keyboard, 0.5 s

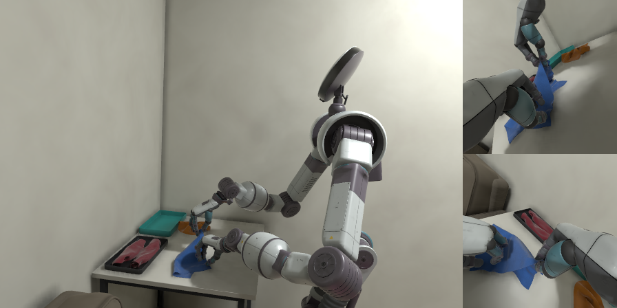R -117 592 1430, -7 100 0, -99 -7 -13, 0, tips 20 49 152, 28 65 155, 6 64 154. L -76 670 1311, -31 91 26, 71 41 -57, 16, tips 22 -39 153, 30 -75 155, 6 -76 154. Base. Camera 704, 1 14 99, 100 -6 0

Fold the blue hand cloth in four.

L> f5
